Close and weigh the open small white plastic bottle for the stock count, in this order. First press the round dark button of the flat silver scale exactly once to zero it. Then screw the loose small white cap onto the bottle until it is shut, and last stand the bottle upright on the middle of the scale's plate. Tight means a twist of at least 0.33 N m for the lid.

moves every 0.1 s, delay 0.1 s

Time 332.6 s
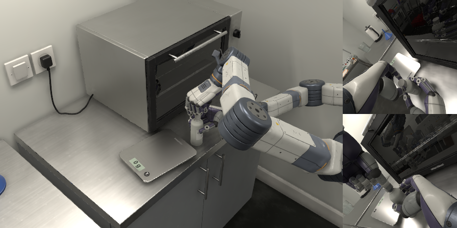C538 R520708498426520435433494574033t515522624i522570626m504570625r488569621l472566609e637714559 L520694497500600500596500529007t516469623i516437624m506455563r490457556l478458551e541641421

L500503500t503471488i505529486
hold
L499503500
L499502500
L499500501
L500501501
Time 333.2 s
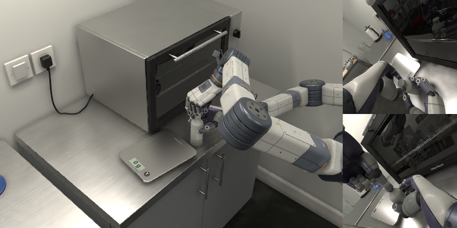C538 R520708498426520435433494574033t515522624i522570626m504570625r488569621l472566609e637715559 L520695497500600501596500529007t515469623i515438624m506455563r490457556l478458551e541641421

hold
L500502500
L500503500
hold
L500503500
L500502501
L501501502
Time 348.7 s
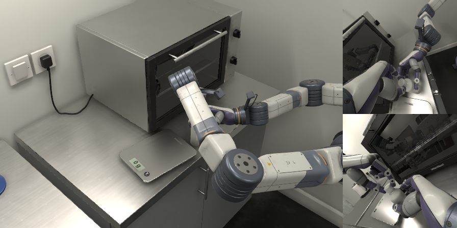C538 R520708498426520435433493574033t514522624i519569625m504570625r487568621l472566609e637714559 L519695497499600502465501407008t516469624i515436625m506455563r490457556l478458551e537663401

Lt499507500i500496500m500500502r500501502l500501501
Li500495500m500500506r500500504l501502505
Li500495500r500501503l500501503
Li500499500m500500506r500502506l501502503
L499501500500494500500t500500501m500501505l501502503
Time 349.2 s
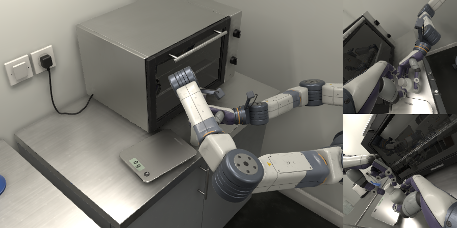C538 R520708498426520435433493574033t514522624i519569625m504570625r487568621l472566609e637714559 L519695497499600501464501407019t515476624i515429625m506456568r490458559l478460554e537663401

L499502499500483499500t500500501r500501505
L499502498500470499500m500500502r500500502l500500502
L500501499500459500500m500500502r500500502
L501500500500452500500l500500501
L501499501501451499500l500500501e504497494
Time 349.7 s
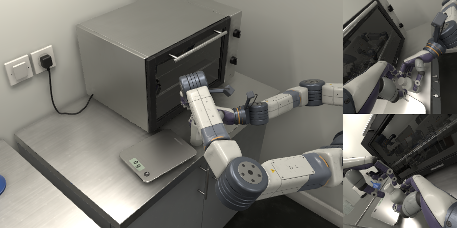C538 R520708498426520435433493574033t514522624i519569625m504570625r487568621l472566609e637714559 L519696497499600501503501400019t515477625i515429625m506457573r490460565l479461558e539665395

L501500501501449499500l500500501
L500500500500449499500
L500500500500448500500
L501500501500448500500e501464531
L501500501500447499500
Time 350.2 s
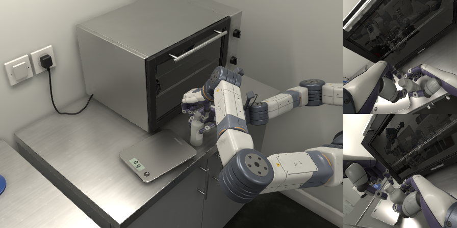C538 R520708498426520435433493574033t514522624i519569625m504570625r487568621l472566609e637714559 L519696497500600502580501441018t515477625i515429625m506457574r490460566l478461559e541656398

L500501501500447499500
L500500500499450499500
L501500500499459500500e504477541
L501500501499472500500
L500501500500489499500
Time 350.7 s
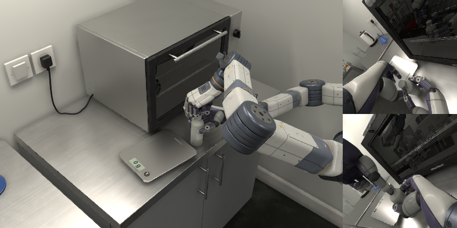C538 R520708498426520435433493574033t514522624i519569625m504570625r487568621l472566609e637714559 L520695497499600502597501524018t515477625i515429625m506457574r490460566l478461559e543639418

L499501500500500499500
hold
L500500500
hold
hold
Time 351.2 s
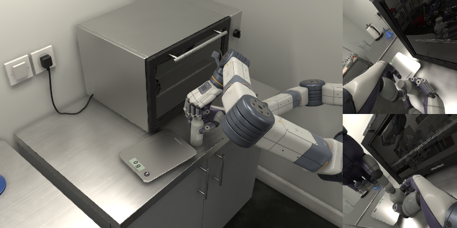C538 R520708498426520435433493574033t514522624i519569625m504570625r487568621l472566609e637714559 L520695497499600502595500532018t515477625i515429625m506457574r490460566l478461559e543639421

hold
Lt500494500i500508501
Li500510501
Lt500494500i500506500
Lt500496499i500504499
L500500500500504500500t501486496i502512496m500500498r500500498l501499499
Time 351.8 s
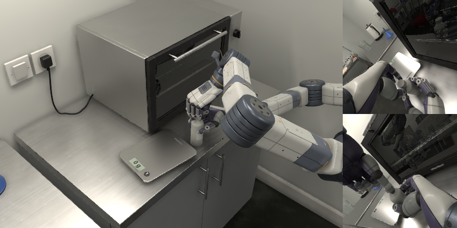C538 R520708498426520435433493574033t514522624i519569625m504570625r487568621l472566609e637714559 L520695497499600502595500532011t515473625i515437626m506457574r490460566l478461559e543639421

L500500500500514500500t502477492i504521491m500500497r500500497l501499497
L499500500500526501500t503470488i505528487m500500497r500500497
L499500499500538501500t503472489i505526488m500500497r500500497l501500498
L499500499500546501500t502476491i503521491m500500497r500500497l501500498
L500500500500549501500t502478492m500500497r500500497l500500498
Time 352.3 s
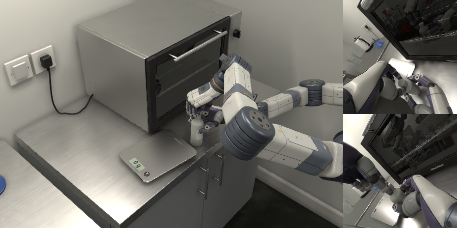C538 R520708498426520435433494574033t514522624i519569625m504570625r487568621l472566609e637714559 L520696497500600502600500498007t515470624i516439625m506456571r490460563l479460556e542643412

L500500500500550501500t502476491i504523490m500500497r500500497l500500498e496541464
L500500500500550501500t502474490i503526488m500500497r500499497l500500498
L499500500500549501500t503472488i505528487m500500497l500499498
L500500500500549501500t502471488i505529486m500500497r500499498l500499498
L501500500501550501500t502472488
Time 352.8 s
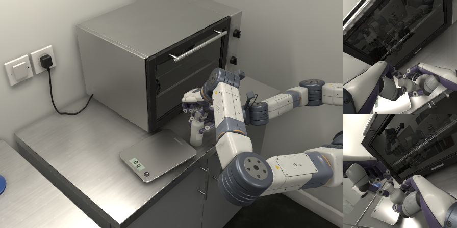C538 R520708497426520435433493574033t514522624i519569625m504570625r487568621l472566609e637714559 L520696497499600501562501421007t516469624i517438625m507456566r490459558l479460553e541661395

L500500500501550501500t502473489i505528487m500499498r500499498l500499499
Rt502544482i501475491m500488496r500493498 L500500500500546500500i504527487e494503510
L500500500500538500500t502475490i504526488r499499499
L501500500500527500500
Ri499476492 L501499500500514500500t501479492i504524490r500499499
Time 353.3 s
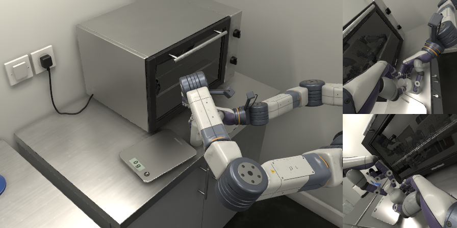C538 R520708497426520435433493574033t514521624i521569625m504570625r487569621l472566609e637715559 L520696497499600502485502401007t516469624i516438625m507455563r490458556l478459551e539665397

Lt503475490i503527487
Lr500499500
Li505527488
Lt502478492i504524490
Lt501490497i502510497
Lt500501500i500499500
Lt500503500i500498500
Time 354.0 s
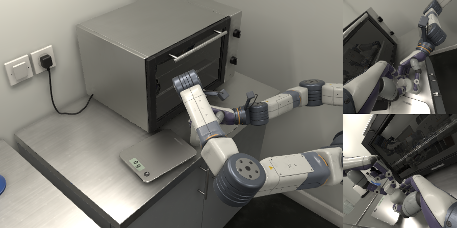C538 R520708497427520435433493574033t514521624i521569625m504570625r487569621l472566609e637714559 L520696497499600503473502404008t515469624i515437625m507455563r490457556l478459551e538664398

Lt500505500i500497500
Lt500507500i500495500m500501504r500502503l500500502
Lt500505501i500494500m500502507r500501504l500501503
Rt504544482 Li500497500m500502507r500501503l501502506
Lm500500506r500501506
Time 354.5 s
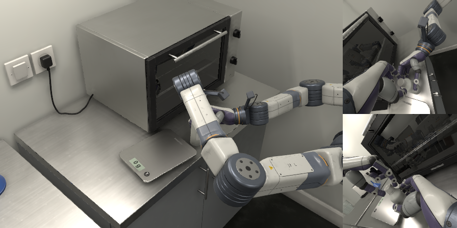C538 R520708498426520435433494574033t514522624i521569625m503570625r487569621l472566609e637714559 L520696497499600503473502404018t515476624i515430625m507457567r490458559l478459553e538664398

L499501500500492500500i500501500m500499504l500500503
L499501500500482499500m500500502r500501505l500500502
L500500499500470499500m500499502r500500502
L501499500500462499500r500500501
L500500500501457499500l501500501
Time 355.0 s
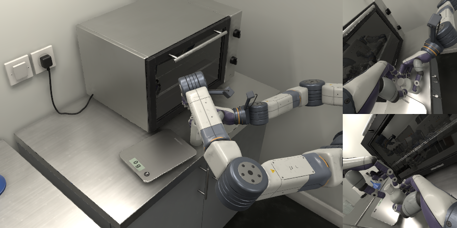C538 R520708498426520435433494574033t514522624i521569625m503570625r487569621l472566609e637714559 L520696497499600502496502400019t515477625i515429625m507457573r490460566l478461559e539665395

L500500501501455499500e503495497
L500500501501454499500
L500500501501455499500
L500500500500462499500
L500499500500470500500e500480516
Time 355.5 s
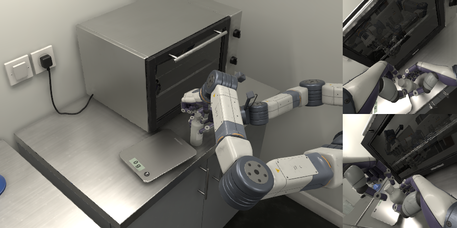C538 R520708498426520435433493574033t514522624i521569625m503570625r487569621l472566609e637714559 L520696497499600503568503427019t515477625i515429625m507456574r490460566l479461559e541660395

L500500500500484500500
L499501500500497500500
hold
L500500500500502499500
hold
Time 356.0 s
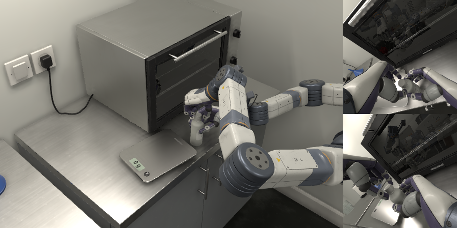C538 R520708498426520435433494574033t514522624i521569625m503570625r487569621l472566609e637714559 L520696497499600503585503447019t515477625i515429625m507456574r490460566l479461559e541656398

hold
hold
hold
R500503500
R500506500
R500508500
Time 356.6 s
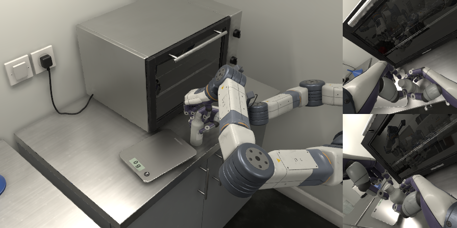C538 R520708498426520435433493574033t515522624i521569625m503570625r487569621l472566609e637715559 L520696497499600503584502446019t515477625i515429625m507456574r490460566l479461559e541656398

R500510500
R499511500
hold
hold
L497501501500501500500
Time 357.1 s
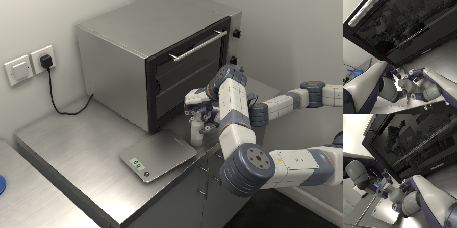C538 R520708497426519435433492574033t517522624i522570626m504570625r487569621l472566609e637716558 L520695497499600503584502446019t515477625i515429625m507456574r490460566l479461559e541656398

R499510501 L497501502500502500500
Rt500543482i498474491 L497501501500503500500
Rt504544480r501495499 L498500501500503500500
L499500501500502500500
hold
